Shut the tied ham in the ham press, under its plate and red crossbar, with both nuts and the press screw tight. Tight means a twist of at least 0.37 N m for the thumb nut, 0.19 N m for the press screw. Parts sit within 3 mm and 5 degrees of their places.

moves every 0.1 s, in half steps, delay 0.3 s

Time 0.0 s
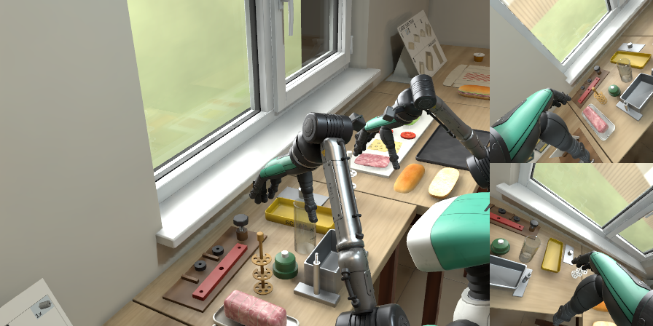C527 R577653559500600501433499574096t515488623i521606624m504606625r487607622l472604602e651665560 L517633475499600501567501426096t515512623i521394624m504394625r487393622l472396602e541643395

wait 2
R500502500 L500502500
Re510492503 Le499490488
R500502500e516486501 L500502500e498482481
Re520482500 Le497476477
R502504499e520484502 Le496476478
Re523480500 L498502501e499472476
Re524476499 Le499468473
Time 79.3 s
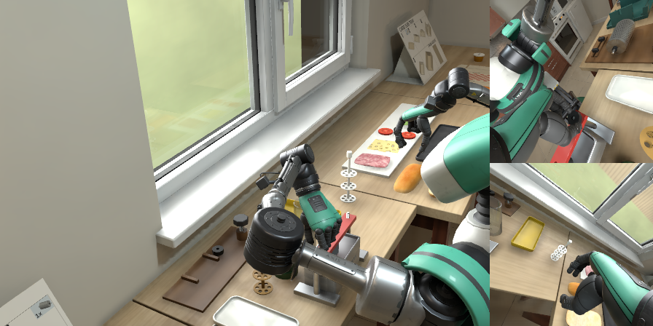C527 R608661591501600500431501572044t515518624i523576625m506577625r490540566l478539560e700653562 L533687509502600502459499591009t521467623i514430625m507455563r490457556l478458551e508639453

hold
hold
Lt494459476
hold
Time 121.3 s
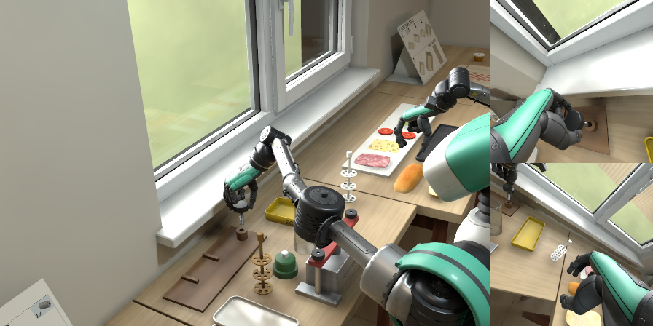C527 R609661591501600500431501572044t515518624i523576625m506577625r490540566l478539560e700652562 L488688569501600499600499506022t515479624i516427625m506456569r490460561l479461555e532648488

Re500502500 L579440442m500500497l500499498e477456458
L582450440499496498500m500499498r499499498e488440457
L585458436497494500500e500430456
L586464435497492500500e511426457
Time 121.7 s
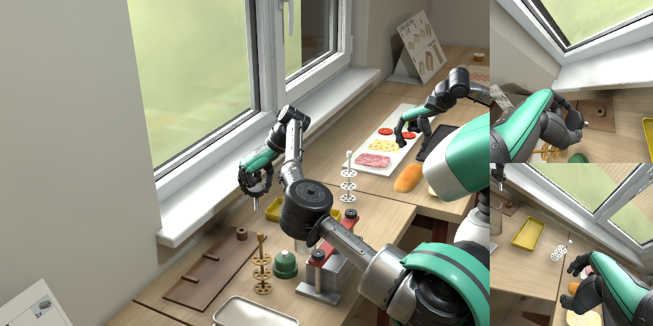C527 R609661590500600500431501572044t515518624i523576625m506577625r490540566l478539560e700652562 L500672560500600500600500509022t515479624i516427625m506456565r490459558l479460553e524639478

L588470434499492498500m500499499r500498499l500499499e519424459
L591480431499494498500e527426458
L591490431497494500500e535426460
L588506434496494498500e543430464
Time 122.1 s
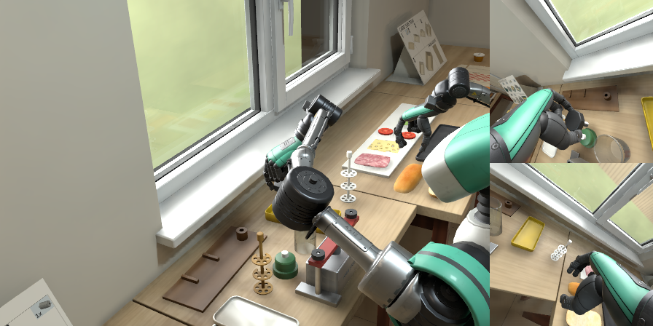C527 R609661590501600500431501572044t515518624i523576625m506577625r490540566l478539560e700652562 L518663548499600500599500512022t515479624i516427625m506455563r490459556l478459551e523626469

L581522438498492497500e538446470
L562542453e519476486
L538554470499496498500e504498502
L517550485
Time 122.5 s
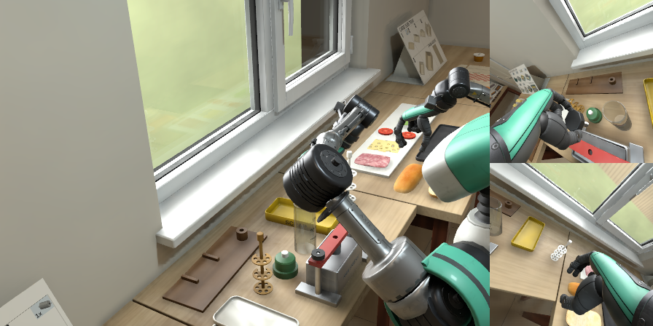C527 R609661590500600500431501572044t515518624i523576625m506577625r490540566l478539560e700652562 L536661535499600500599501516023t515479624i516427625m506455563r490457556l478458551e530611461

L506538495
L502520499
hold
hold
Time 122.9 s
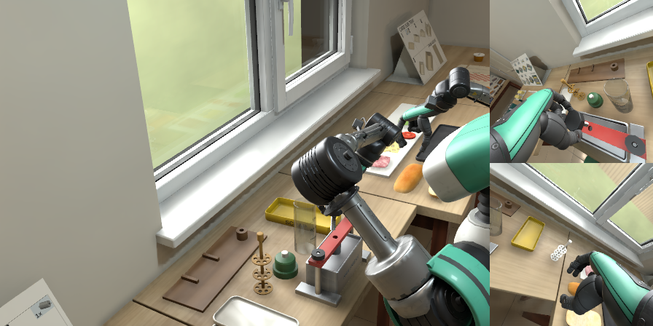C527 R609661590500600500431501572044t515518624i523576625m506577625r490540566l478539560e700652562 L546671529500600500598500519023t515479624i516427625m506455563r490457556l478458551e532608460

Lt503479494i501522494
hold
hold
hold
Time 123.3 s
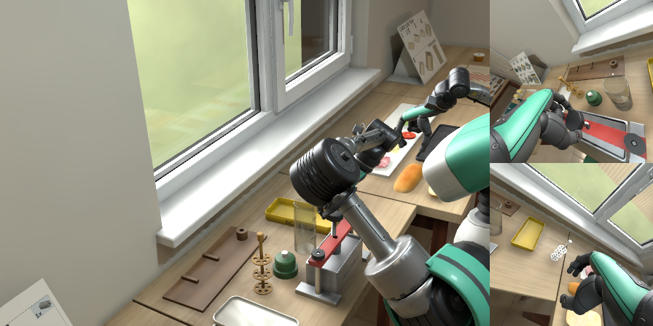C527 R609661590500600500431501572044t515518624i523576625m506577625r490540566l478539560e700652562 L546673528500600500598500519023t515479624i516427625m506455563r490457556l478458551e531609460

hold
L500498500
Lt500479495
hold
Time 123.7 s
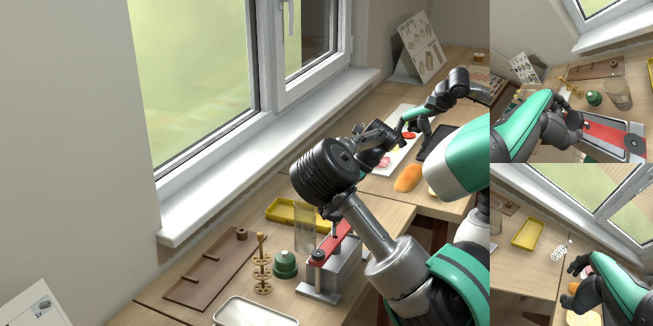C527 R609661590501600500431501572044t515518624i523576625m506577625r490540566l478539560e700652562 L546673528500600500598500519023t517479624i514427625m506455563r490457556l478458551e531609460

hold
L504500499
L507500500
L509504499
L504506499
